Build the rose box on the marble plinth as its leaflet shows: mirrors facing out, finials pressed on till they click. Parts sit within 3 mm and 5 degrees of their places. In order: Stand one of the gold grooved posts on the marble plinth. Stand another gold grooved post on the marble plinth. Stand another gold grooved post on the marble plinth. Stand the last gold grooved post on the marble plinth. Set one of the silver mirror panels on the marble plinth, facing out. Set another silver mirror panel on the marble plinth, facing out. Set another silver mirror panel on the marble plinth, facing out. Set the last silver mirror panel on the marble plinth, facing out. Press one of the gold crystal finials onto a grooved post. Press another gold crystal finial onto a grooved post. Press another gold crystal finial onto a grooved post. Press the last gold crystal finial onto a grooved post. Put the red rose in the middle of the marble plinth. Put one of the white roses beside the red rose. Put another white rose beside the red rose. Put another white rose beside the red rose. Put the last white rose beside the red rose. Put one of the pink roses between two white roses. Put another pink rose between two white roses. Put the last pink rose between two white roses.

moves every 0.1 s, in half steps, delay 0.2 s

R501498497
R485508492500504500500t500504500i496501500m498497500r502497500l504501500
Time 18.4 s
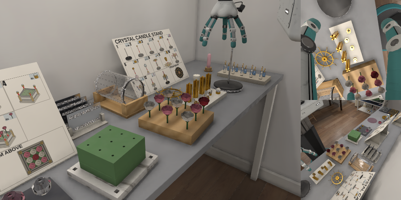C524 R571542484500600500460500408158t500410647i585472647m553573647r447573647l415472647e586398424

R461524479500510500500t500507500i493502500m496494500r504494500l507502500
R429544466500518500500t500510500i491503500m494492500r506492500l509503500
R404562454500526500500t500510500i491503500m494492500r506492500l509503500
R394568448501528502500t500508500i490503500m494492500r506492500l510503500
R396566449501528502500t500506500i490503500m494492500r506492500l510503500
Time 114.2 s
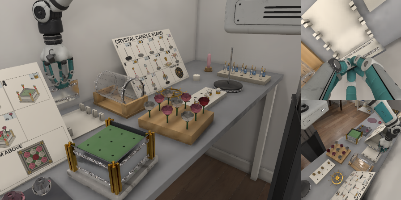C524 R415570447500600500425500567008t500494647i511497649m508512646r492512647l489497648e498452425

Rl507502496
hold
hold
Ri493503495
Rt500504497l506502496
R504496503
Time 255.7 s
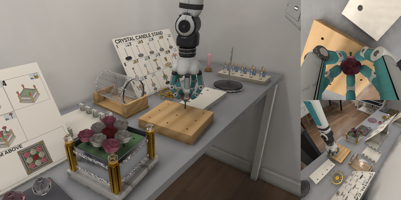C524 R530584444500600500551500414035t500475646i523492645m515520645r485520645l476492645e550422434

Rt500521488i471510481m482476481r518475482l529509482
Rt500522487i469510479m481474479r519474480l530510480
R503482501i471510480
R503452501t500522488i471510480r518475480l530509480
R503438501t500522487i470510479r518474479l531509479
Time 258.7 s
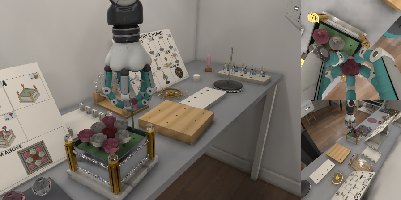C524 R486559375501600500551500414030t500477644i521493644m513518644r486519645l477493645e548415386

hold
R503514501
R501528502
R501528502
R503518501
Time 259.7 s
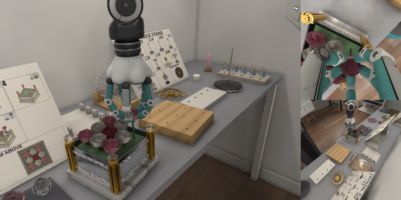C524 R486566375500600500551500414030t500477644i521493644m513518644r486519645l477493645e544420386

R503536501t500507497i491503496m494492496r506492496l510503496
R503524501t500499500i500500501m500500501r500500501l500500501
R504510503i500500499m500500499r500501500l499500500
Rt500500499i500500499m500500499r500500499l500500499
R503498501t500500499i500500499m500500499r500500499l500500499
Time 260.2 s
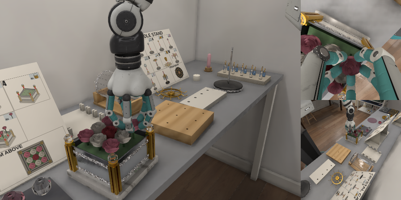C524 R486573375500600500551500414034t500475645i523492646m514520646r485520646l476493646e541425385

Rt500498499i502499499m501502499r499501499l498499499
Rt500494500i506498500m503505500r496505500l495498500
Rt500492502i508497501m505506501r495506501l494497501
Rt500490503i506498502m504505502
Rt500490503
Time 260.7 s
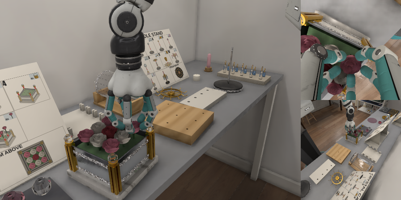C524 R486573375500600500550500414041t500472644i527491645m517523645r483524645l472491645e541425385

Rt500491503r498502501l499500501
Rt500491503r499501501
hold
hold
R498472501t500493503
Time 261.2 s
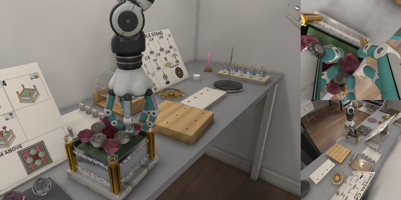C524 R487573375500600500550500414051t500466646i532490646m520527646r480527646l468490647e541425385

R501444502t500490502i503499500m502503500r498502500l497499500
R522430505t500498500i505499500m503504500r497503500l495498500
R546430508t500502499i504499500r498503500
R576434514t500504499
R601438519t500503499l499500500
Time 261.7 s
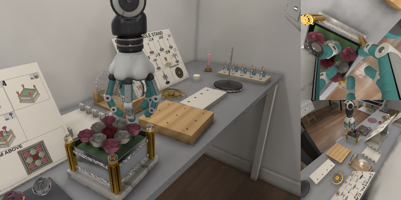C524 R489562376500600500550500414061t500458648i535489646m522529646r478529647l465489647e546417386

R615436521
R615436521
R605444519
R587454517
R562466512
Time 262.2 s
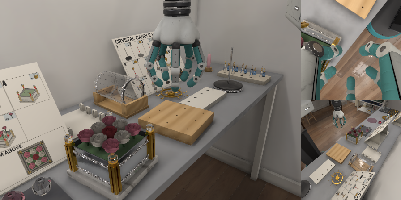C524 R516545380499600500550500414060t500462647i536488646m522531646r478531647l464488647e567397390

R539478507
R520490504
hold
hold
hold
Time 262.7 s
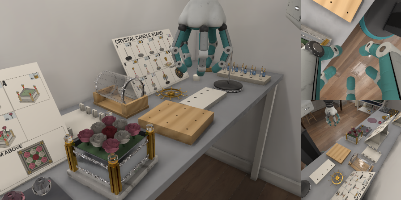C524 R528538382500600500551500414060t500462647i536488647m522531646r478531647l464488647e582389392

hold
hold
hold
R503498501
hold
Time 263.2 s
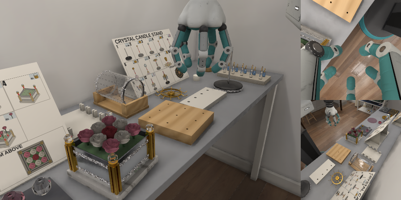C524 R528539382500600500551500414060t500462647i536488647m522531646r478531647l464488647e581389392

hold
hold
hold
hold
hold
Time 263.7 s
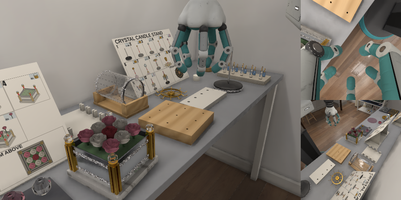C524 R528538382500600500551500414060t500462647i536488647m522531646r478531647l464488647e581389392

done
